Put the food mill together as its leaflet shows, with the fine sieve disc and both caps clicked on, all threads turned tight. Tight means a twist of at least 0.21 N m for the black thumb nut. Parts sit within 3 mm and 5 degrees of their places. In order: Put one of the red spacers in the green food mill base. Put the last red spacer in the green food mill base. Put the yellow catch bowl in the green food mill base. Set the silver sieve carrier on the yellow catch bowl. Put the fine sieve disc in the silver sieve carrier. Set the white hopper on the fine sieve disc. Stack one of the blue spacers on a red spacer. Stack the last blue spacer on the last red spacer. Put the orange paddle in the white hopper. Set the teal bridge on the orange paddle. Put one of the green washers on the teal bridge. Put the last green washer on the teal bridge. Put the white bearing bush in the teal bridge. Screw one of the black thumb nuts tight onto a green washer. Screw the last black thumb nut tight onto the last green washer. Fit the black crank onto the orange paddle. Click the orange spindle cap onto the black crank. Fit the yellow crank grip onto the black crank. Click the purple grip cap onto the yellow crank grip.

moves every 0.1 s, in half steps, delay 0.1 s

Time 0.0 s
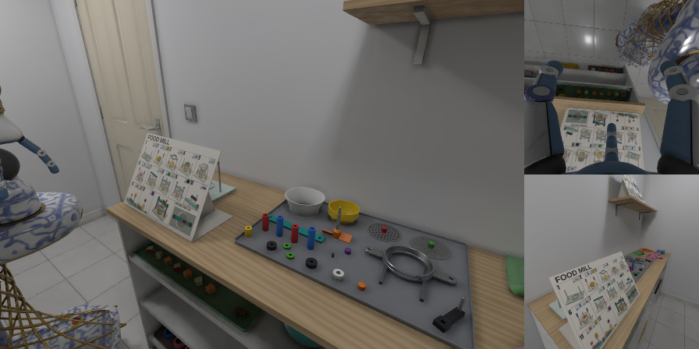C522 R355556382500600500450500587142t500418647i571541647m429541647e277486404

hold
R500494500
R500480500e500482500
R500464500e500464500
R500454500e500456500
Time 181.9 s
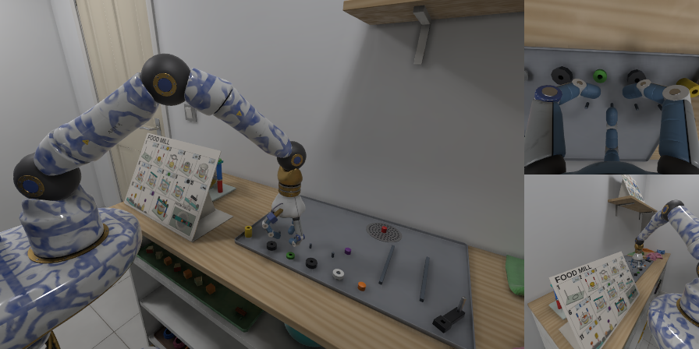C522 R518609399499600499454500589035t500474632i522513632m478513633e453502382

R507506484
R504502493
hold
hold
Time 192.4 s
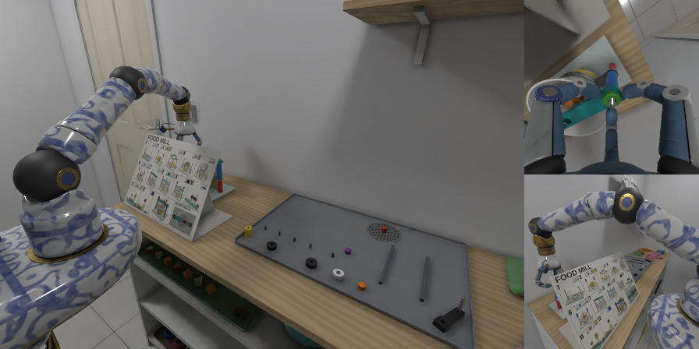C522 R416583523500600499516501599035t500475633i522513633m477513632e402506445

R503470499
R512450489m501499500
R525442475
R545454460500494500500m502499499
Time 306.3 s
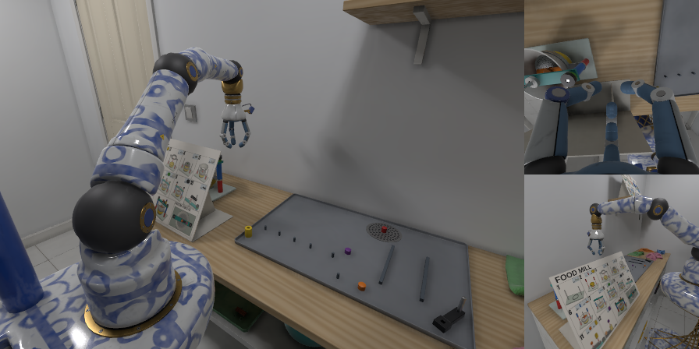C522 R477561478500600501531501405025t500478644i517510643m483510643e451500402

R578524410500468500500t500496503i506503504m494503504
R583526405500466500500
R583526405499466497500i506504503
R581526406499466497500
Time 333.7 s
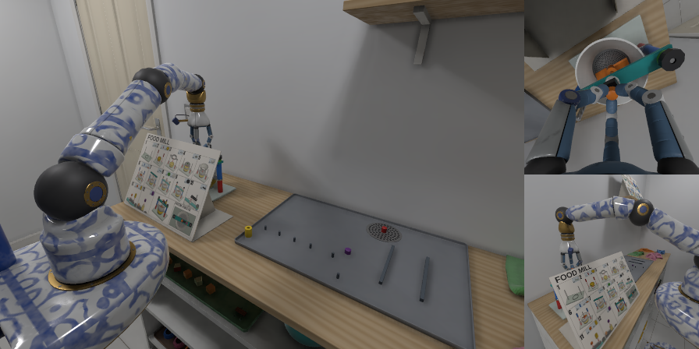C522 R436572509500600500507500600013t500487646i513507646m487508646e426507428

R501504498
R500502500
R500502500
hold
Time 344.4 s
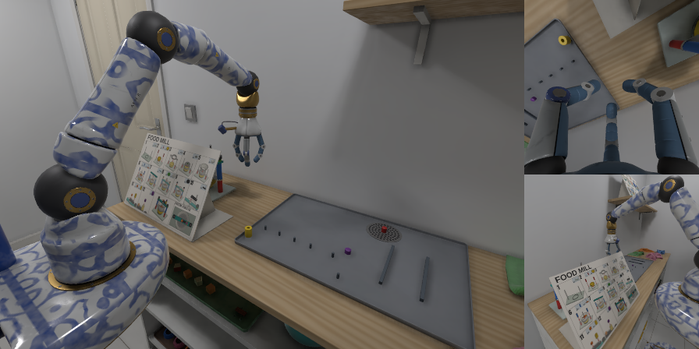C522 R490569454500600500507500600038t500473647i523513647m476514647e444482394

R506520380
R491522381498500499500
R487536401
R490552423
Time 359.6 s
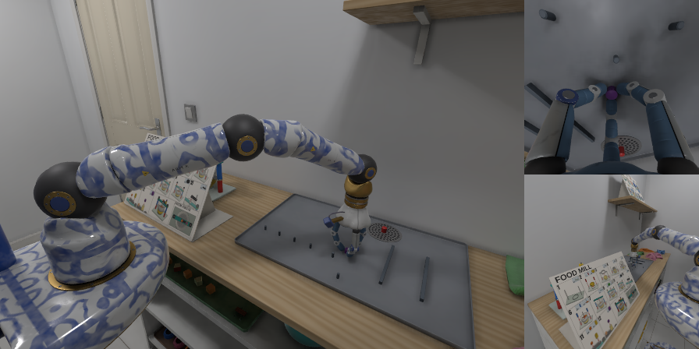C522 R564617399500600499507501600018t500484647i515508647m485509646e490529376

Rm504498500
Rt500503499i496498498m503498499
Rt500506496i491495494m508496495
Rt500509495i487493492m512493493
Rt500509495
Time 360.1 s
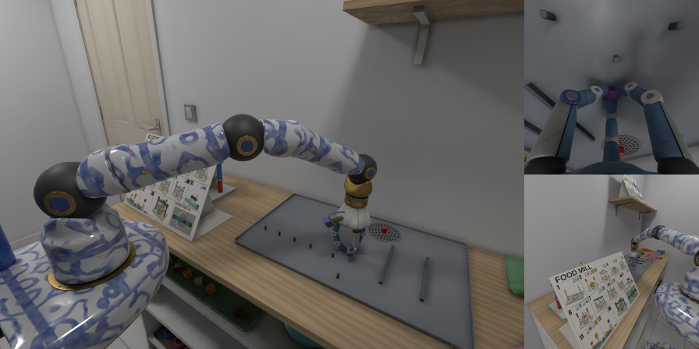C522 R564617399500600499507501600014t500486647i513507647m486508647e490529376

hold
hold
R500484500
R495468503
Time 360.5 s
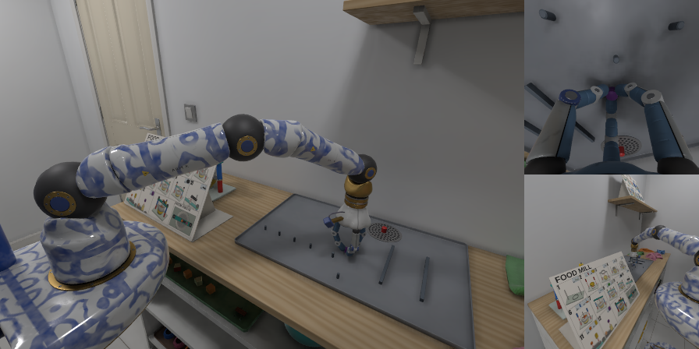C522 R564617399500600499507501600013t500487646i512507646m486507646e490529376

R473456523
R449450546
R429444563
R418442570502500501500
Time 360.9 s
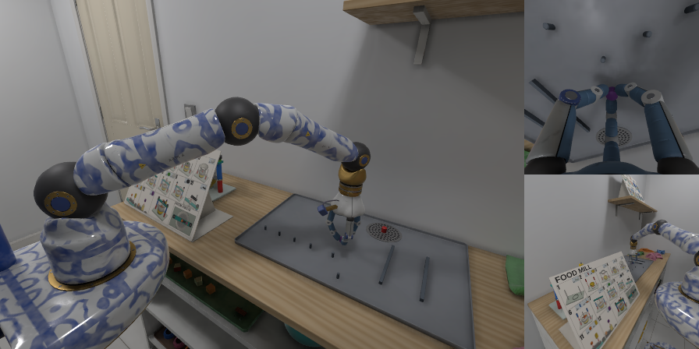C522 R558608404501600499507501600013t500487646i512507646m486507646e486519378

R414442575
R414442575e451438520
R413440577
R414440575501500504500
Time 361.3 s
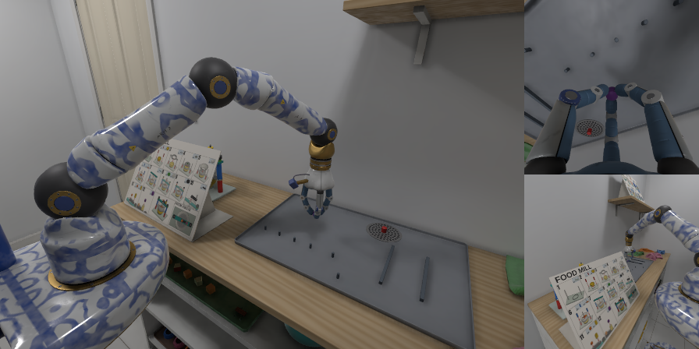C522 R540596420501600500507500600013t500487646i512507646m486507646e474502383

R414442575
R414444575
R413442577i489492494m512494493
R413442577
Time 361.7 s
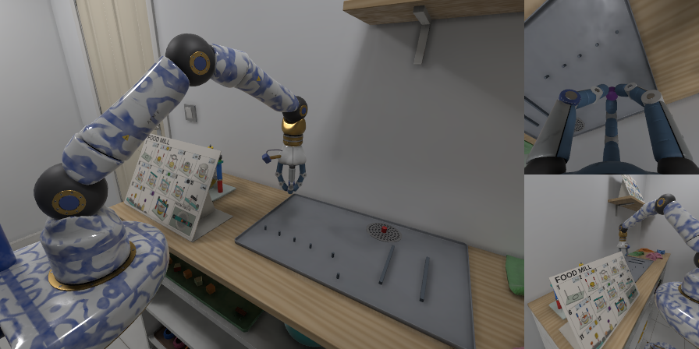C522 R521583436500600500507500600013t500487646i512507646m486507646e463492388

R414444575501500503500
R412446576
R411452578501500503500
R411460578
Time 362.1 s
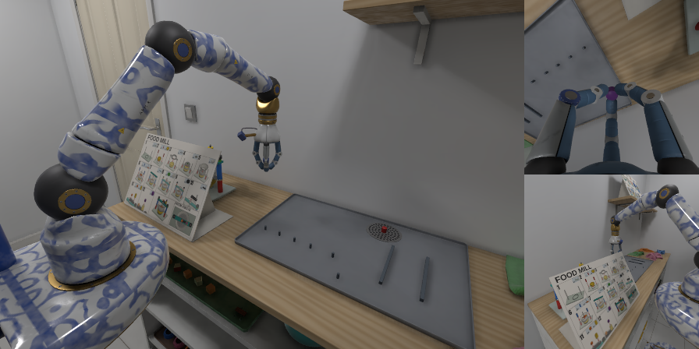C522 R505572451499600501507499600013t500486646i513507646m487507646e452486393

R408466579
R405472582i487494493m511494494
R407480583501500503500
R407486583
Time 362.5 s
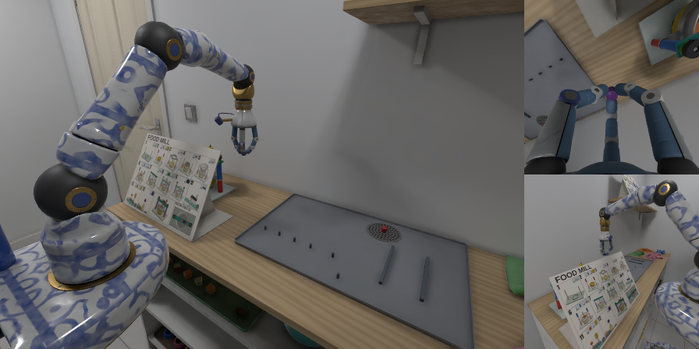C522 R482563471499600501507499600013t500486646i513507646m487507646e445486400

R405494582
R405498582
R411500578
R423500567
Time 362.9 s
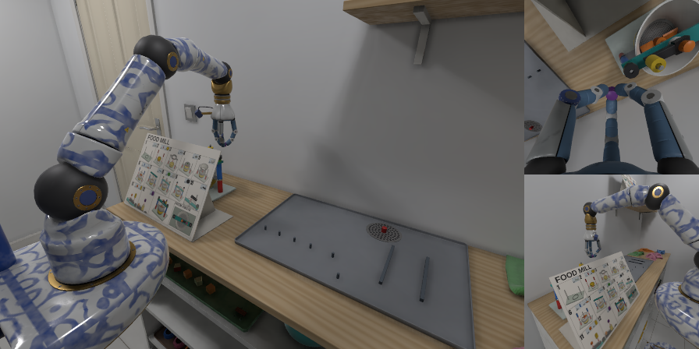C522 R464561487498600501507499600013t500486646i512507646m487507646e438492411

R447500546
R470500526
R487498513
R494500504501500503500
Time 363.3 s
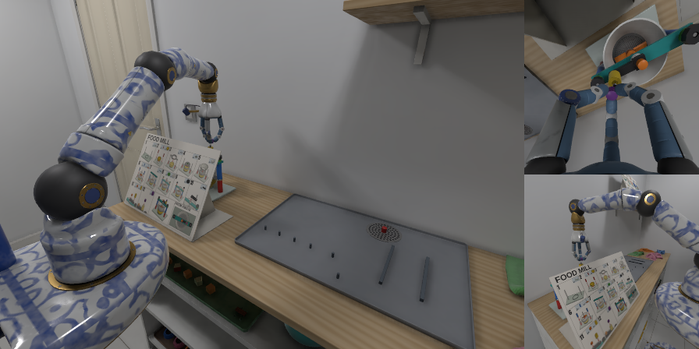C522 R449561500498600502507499600013t500486646i512507646m487507646e433499420

hold
R502498501502500501500
hold
hold
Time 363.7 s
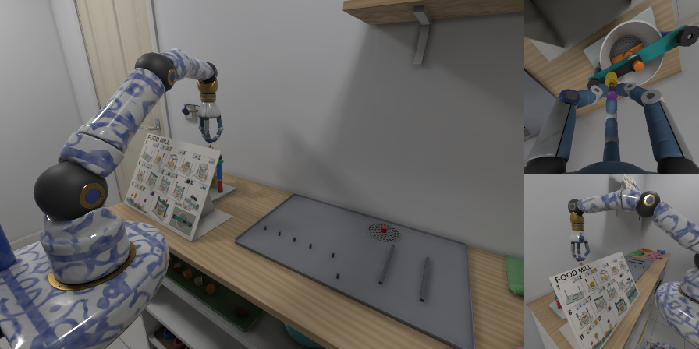C522 R448561501497600502507498600012t500486646i512507646m487507646e433499420

R501500498
hold
hold
hold
R499504497
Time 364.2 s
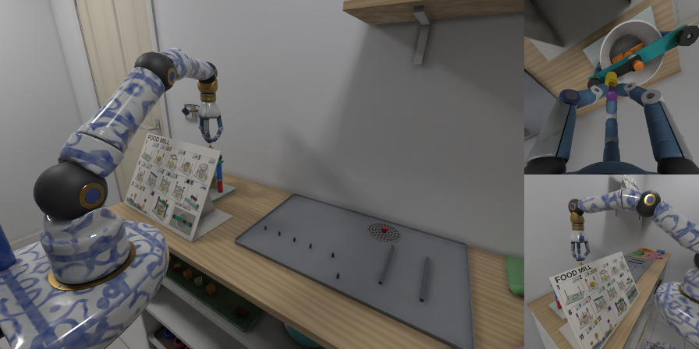C522 R448561501497600503507498600012t500486646i512507646m487507646e433499420

R497510497
R497512497
R499510497
R500510500
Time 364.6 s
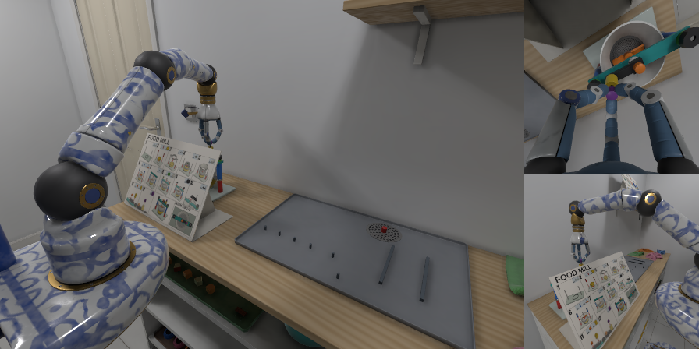C522 R448563500497600503507498600012t500486646i512507646m487507646e433498419

R500512500
R500510500
R500506500
R500504500
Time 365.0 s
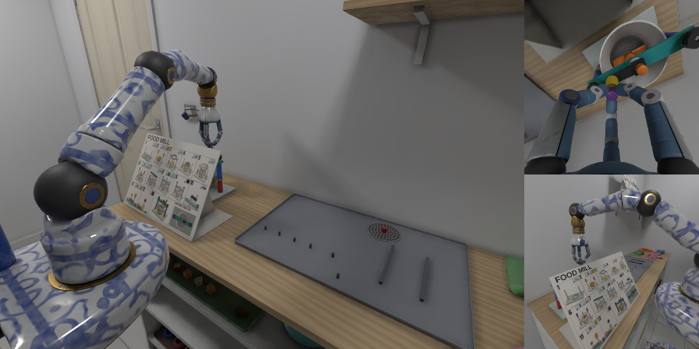C522 R448565500497600503507498600012t500486646i512507646m487507646e433498419

hold
hold
R500500500
hold
hold
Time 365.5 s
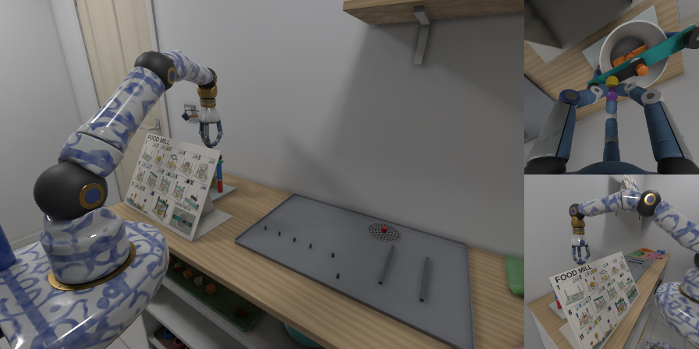C522 R448566500497600503507498600012t500486646i512507646m487507646e433498419

Rt500507497i491495496m508495496
Rt500502499i497498499m503498499
Rt500499500i501500500m500501500
Rt500499500i501501500m499501500
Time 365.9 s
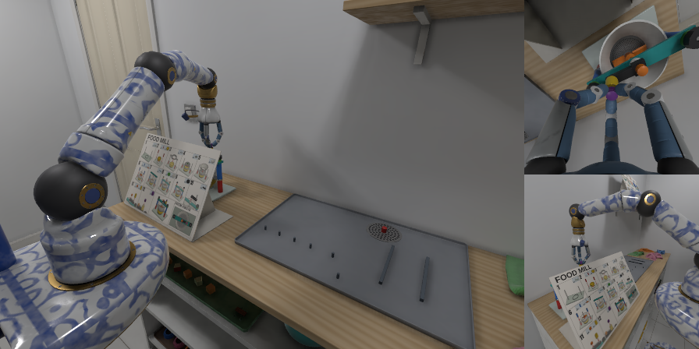C522 R448566500497600503507498600013t500486646i513507647m487507646e433498419

Rt500498500i501501500m499501500
Rt500498500i501501500m498501500
Rt500494500i504503500m495503500
hold
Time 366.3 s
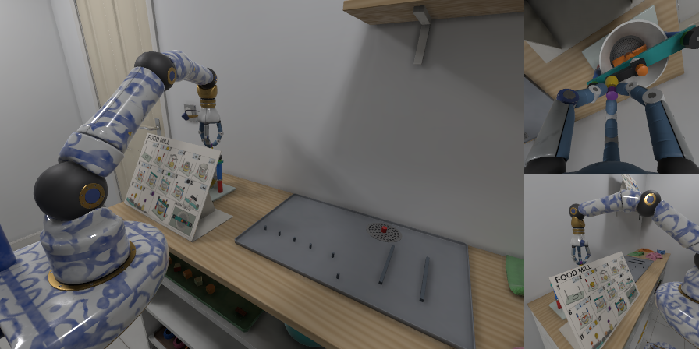C522 R448566500497600503507498600017t500484647i515508647m485508646e433498419

Rm498502500
Ri502501500
R500498500m500500501
R500492500
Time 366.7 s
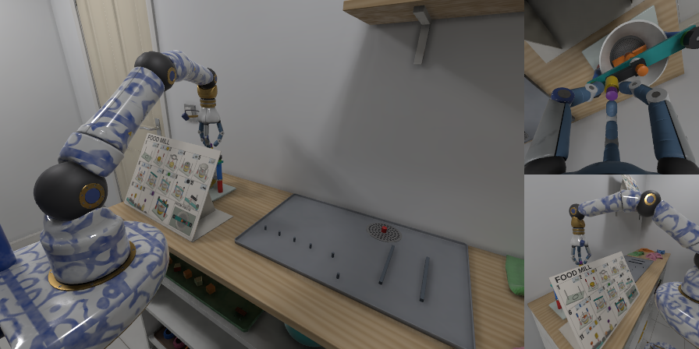C522 R448566500497600503507498600027t500478647i518511647m481511646e433498419

R500484500t500503500i497498500m501499500
R498478499t500505500i495497500m505497500
R498476499t500505500
R498484499t500505500i495497500m505497500
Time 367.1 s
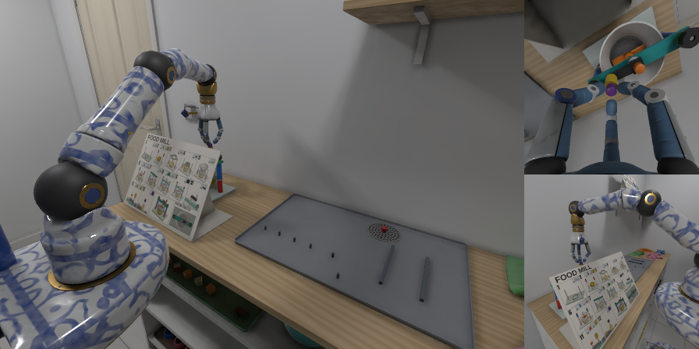C522 R447562500497600503507498600021t500482647i516509647m483509647e433498419

Rt500505500i495497500m505497500
R503508499t500505500i495497500m505497500
R503518497t500505500i495497500m505497500
R503520497t500505500i494497499m505497499
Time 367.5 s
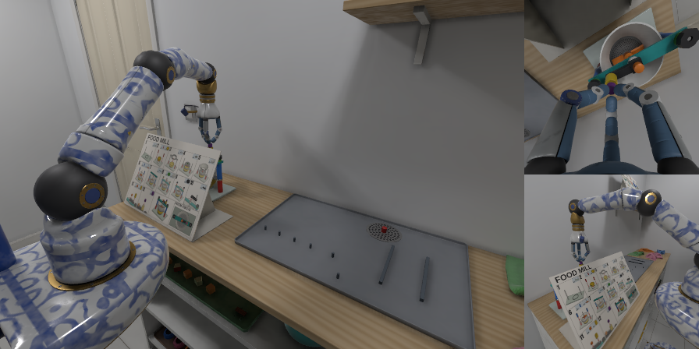C522 R448562500497600503507498600008t500488647i510506647m489506647e433498419

R503520497t500505500i497498499m501500499
R503524499t500502499i496498498m505498498
R502528501t500505497i492496496m510496495
R499524502i494497497
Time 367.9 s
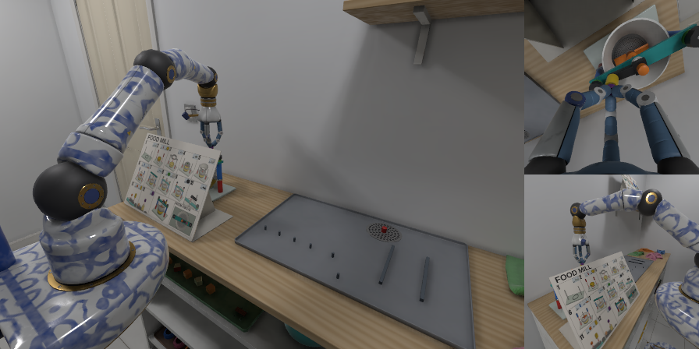C522 R449565499497600503508497600004t500490647i507504646m489505647e433497419

R497524501i493497497m510496496
hold
R497522501
R497514503
R494502504
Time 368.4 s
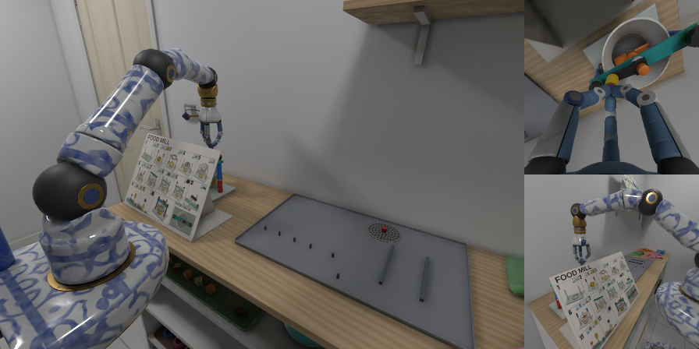C522 R449565499498600504508497600004t500490647i507504646m489504647e433497418

R494490506
R492482506t500504498i495498497m507498496
R495482503t500501500i498499499m502499499
R498486499t500499500i500500499m499500500
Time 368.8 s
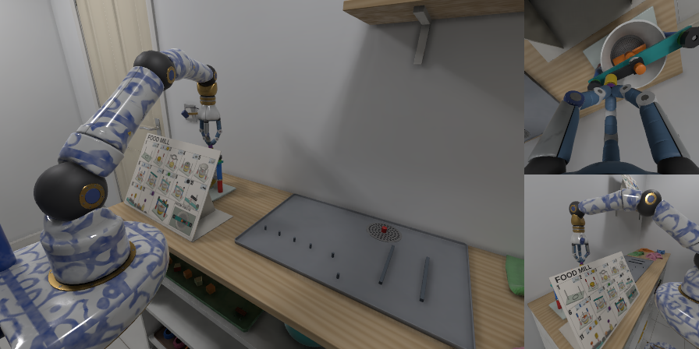C522 R448563500497600503507498600003t500491646i507504647m490504647e433498419

R500492500t500494501i506503501m494503501
Rt500497500i504502500m498502500
R500510500t500493500i507505501m495504500
R501518498t500490500i510506501m492506500
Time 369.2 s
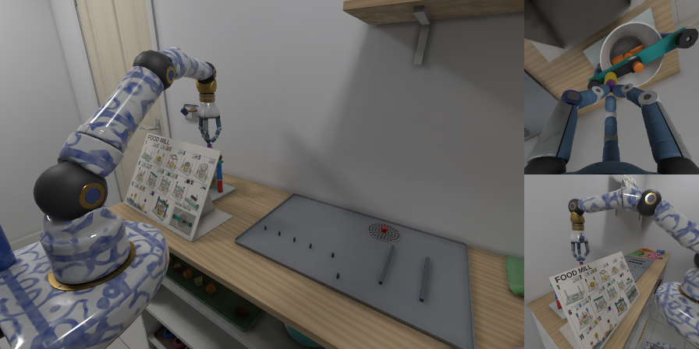C522 R447561500497600503507498600007t500488647i509505646m488505647e432498419

R503522499
R503520499i506503500
Rt500498500
R500502500
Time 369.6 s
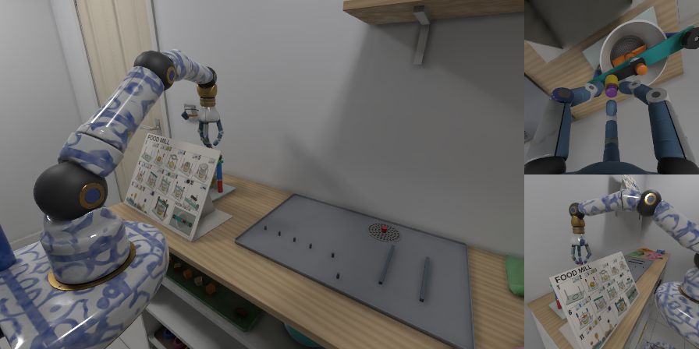C522 R448565500497600503507498600027t500478647i518511647m482510647e433498419

hold
Rt500506500i495497500m505497500
Rt500511500i491495500
Rt500505500i495498500m505497500
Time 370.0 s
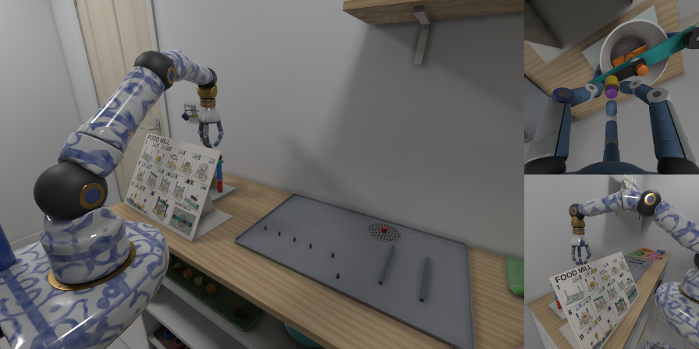C522 R448566500497600503507498600028t500478647i519511647m481511647e433498419

Rt500505500i495497500m505497500
Rt500502499i498498499m502499499
Rt500506497i493495496m506497496
Rt500509495i489493493m509495494
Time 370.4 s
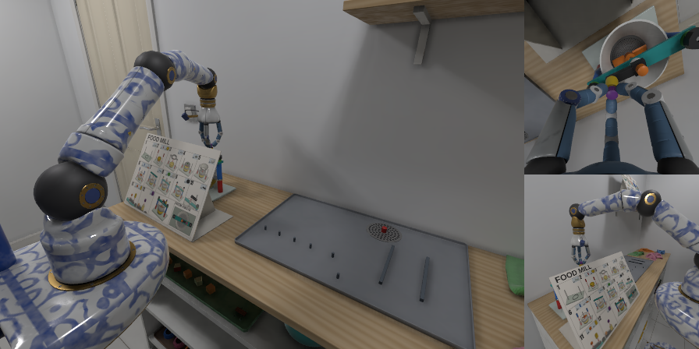C522 R448566500497600503507498600015t500485647i514508647m486508647e433498419

Rt500510495i488493493m511494494
Rt500509496
Rm510495495
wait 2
R501496498
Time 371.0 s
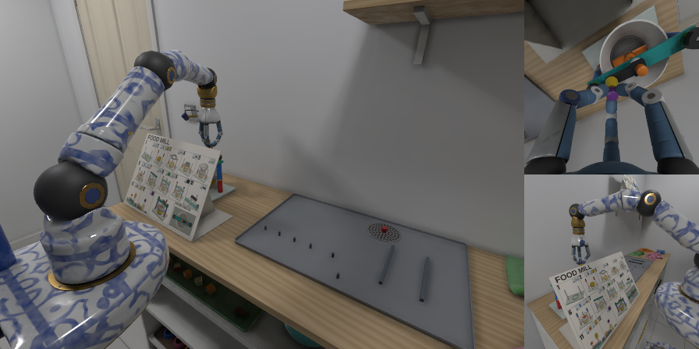C522 R448566500497600503507498600012t500487646i513508646m487507645e433498419

R500492500
R500492500
R500492500
hold
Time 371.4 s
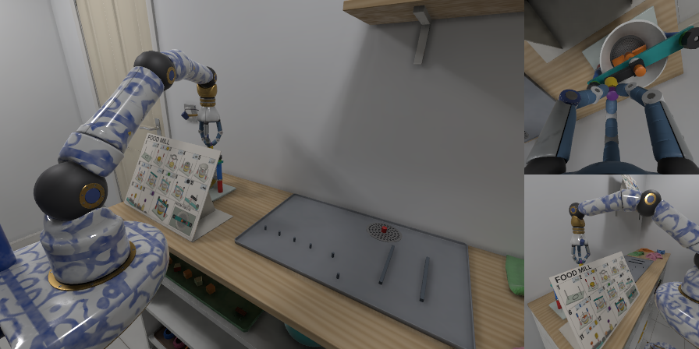C522 R448565500497600503507498600012t500487646i513508646m487507645e433498419

R501496498
hold
Ri488492493m509495496
R500498500
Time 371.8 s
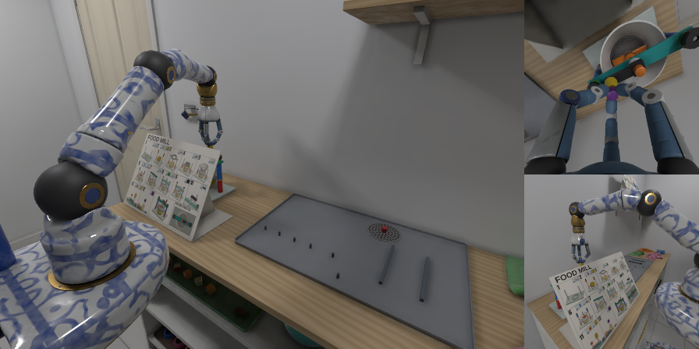C522 R448564500497600503507498600012t500487646i513508646m487507645e433498419

hold
hold
R500502500
R499508502t500508497i489492494m509496496
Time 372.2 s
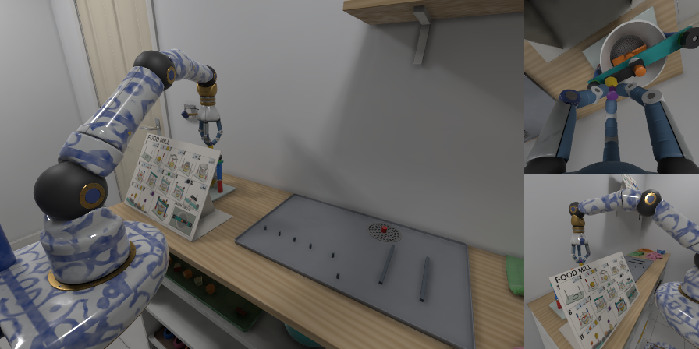C522 R448564500497600503507498600013t500487646i513508646m487507646e433498419

R499510502t500507497i490493495m508497497
R499508502t500505498i493495497m505498498
R500504500t500502499i497498499m502499499
Rt500499500i500501500m499500500
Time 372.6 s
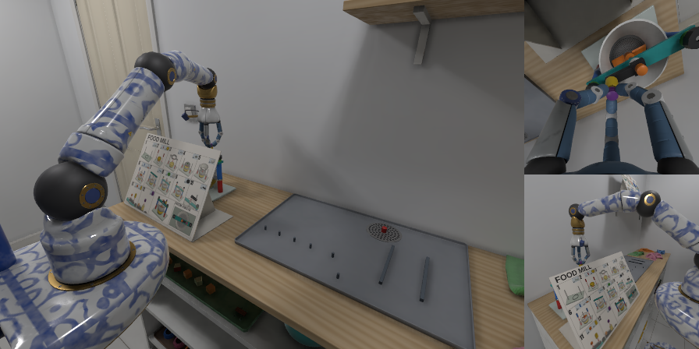C522 R448566501497600503507498600013t500487646i513508647m487508646e433499420

Rt500499500i501501500
Rt500498499i502501499m499501499
Rt500498499i502501499m498501499
Rt500494500i505503500m495503500
Rt500493500m494504500
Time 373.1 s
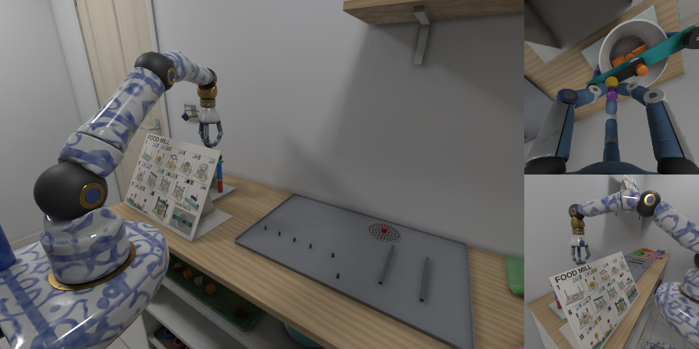C522 R447566501497600503507498600018t500484646i515509646m485508646e433499420

Rm496502501
Rt500498500i502501500
Rm500500501
hold
hold
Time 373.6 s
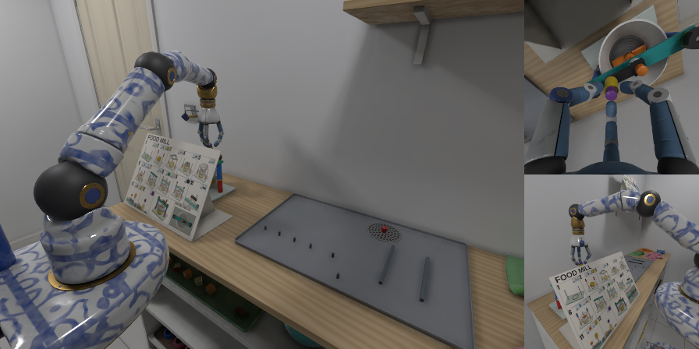C522 R447566501497600503507498600029t500477646i520512647m480511647e433499420

R502500501i498499499m502499499
R503500503t500504499i494496498m506497498
Rt500504500i496497500m505498500
Rt500509501i493495501
Rt500503501i498499501m503499501
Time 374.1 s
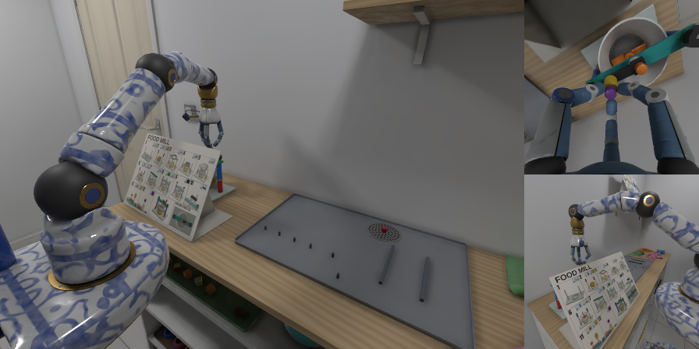C522 R448566501497600503507498600021t500481646i516509646m484509646e433499420

Rt500505500i496498500m504498500
Rt500501500i499499500m502498500
Rt500505498i495497497m504498498
Rt500508496i491494494m507496495
Ri490494495m508495495
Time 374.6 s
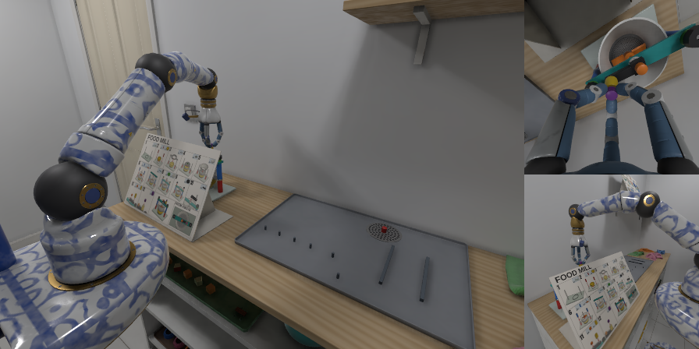C522 R448566501497600503507498600015t500485647i513508647m487508647e433499420

R500498500
hold
Rt500507497i491494495
hold
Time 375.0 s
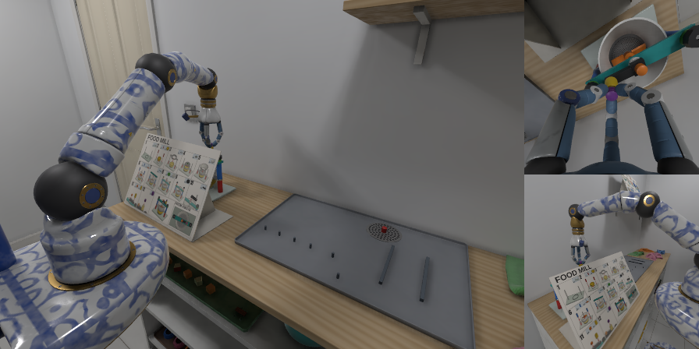C522 R448566501497600503507498600013t500486646i512508647m488507646e433499420

Rt500506497i493495496m506497497
Rt500502499i497498499m502499499
Rt500499500i501500500m499500500
Rt500499500i501501500m499501500
Rt500498500i502501500m498501500
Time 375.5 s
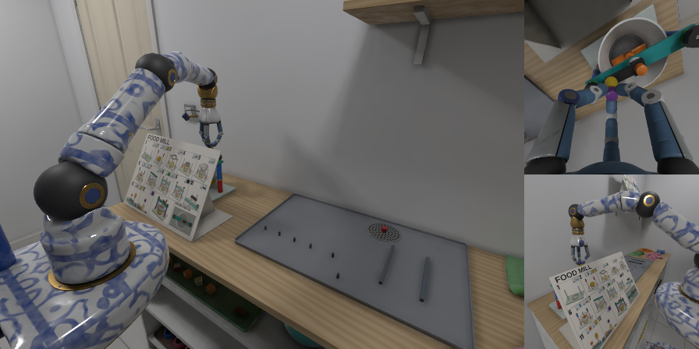C522 R448566501497600503507498600015t500484647i513508647m486508646e433499420

Rt500498500i502501500m498501500
Rt500494500i505503500m495503500
Ri505503500
Rt500496500
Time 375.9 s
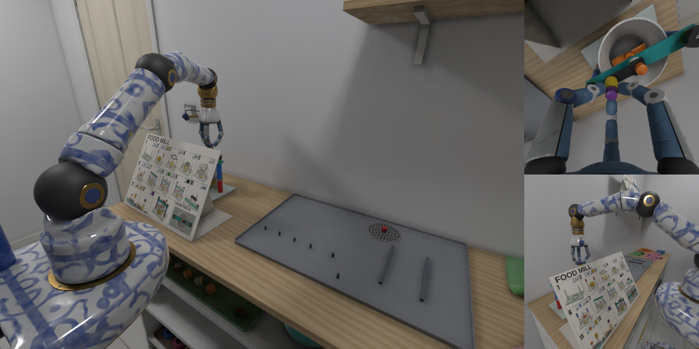C522 R448566501497600503507498600021t500482647i516509647m484509646e433499420

Rt500498500m498501501
hold
hold
R500496500
R500490500t500498500i502501500m498501500
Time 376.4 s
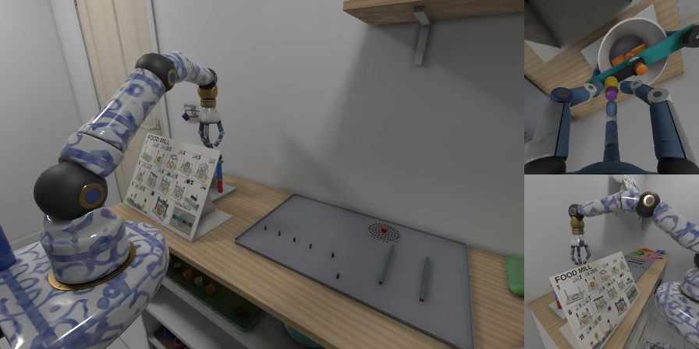C522 R448566501497600503507498600029t500477647i520512647m480511647e433499420

R497480495t500492500i507504500m493504500
R493472489499500497500t500487500i512506500m488507500
R486470479497500497500t500485500i514508500m486508500
R478474472497500497500t500489500
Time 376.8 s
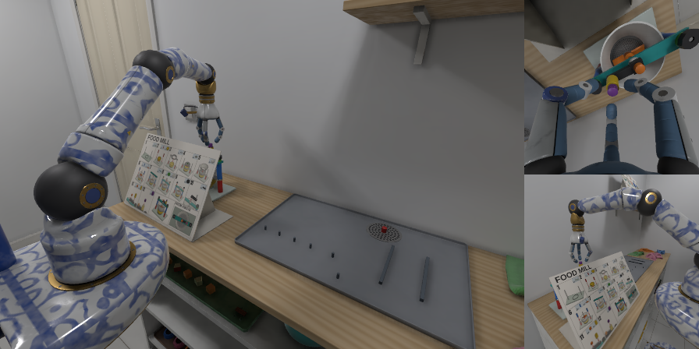C522 R447561500498600502507498600048t500467647i528516647m472516647e432498419

R478476472497500497500
R483480475
R490488484498500499500
R494494492498500499500
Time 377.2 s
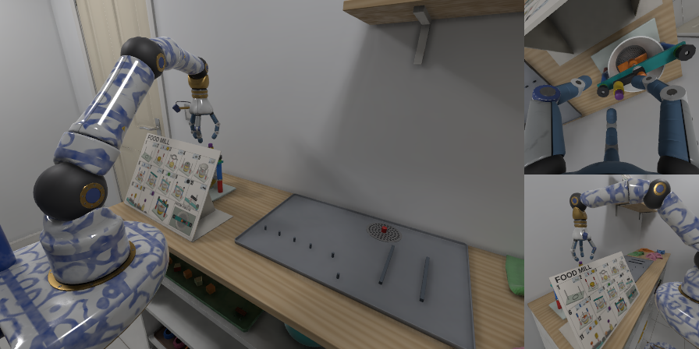C522 R443557494500600500507500600066t500459647i535521647m465520647e429491414

R497496497
R499498497
hold
hold
R498500499
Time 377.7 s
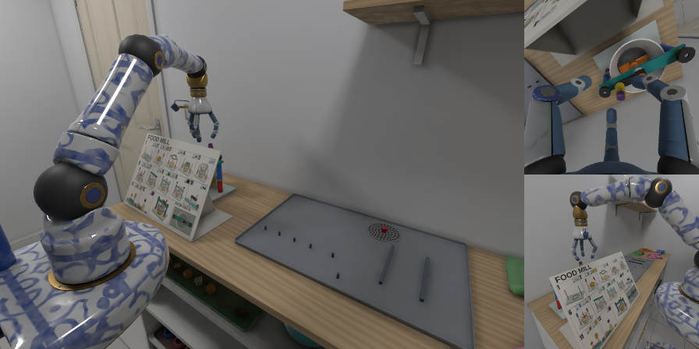C522 R442556493500600500507500600066t500459647i535521647m465520647e429490413

hold
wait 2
R499490497t500495500i505502500m495503500
R494480492t500493500i506503500m494504500
R487462481m495503500
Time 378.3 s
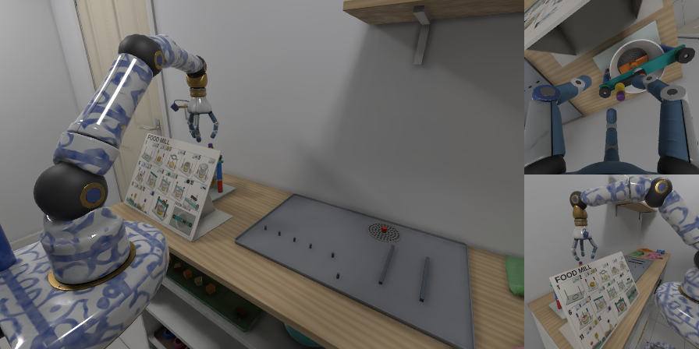C522 R442556493500600500507500600066t500459647i536521647m464521647e429490413

R483446475
R480440472
R482444473
R487460481
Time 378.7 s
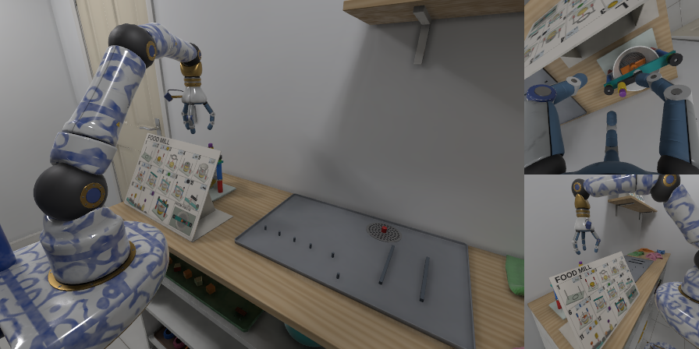C522 R438545488501600500507500600079t500452647i541523647m459524647e426485408

R493476489
R497488495
R499494497
hold
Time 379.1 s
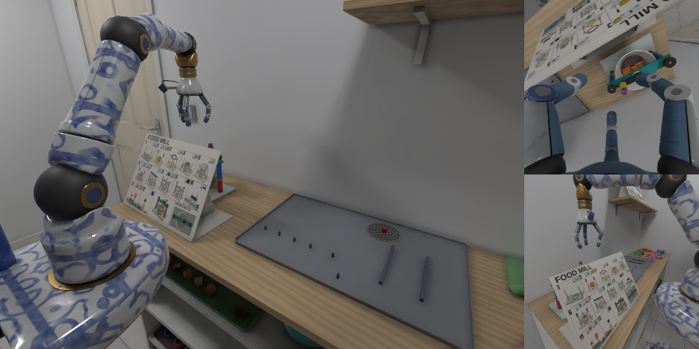C522 R436539485500600500507500600079t500452647i541524647m459524647e425482405

hold
hold
hold
hold
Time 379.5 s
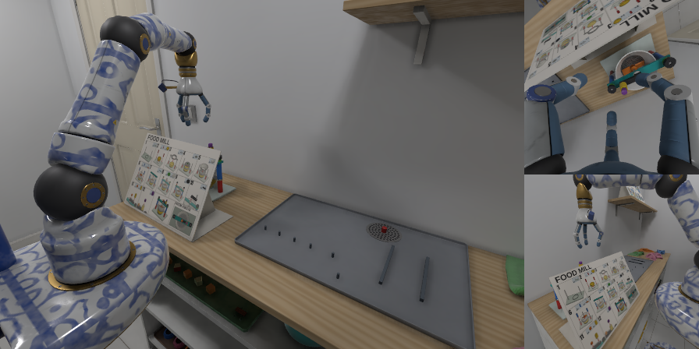C522 R436539485500600500507500600079t500452647i541524647m459524647e425482405

hold
hold
hold
hold
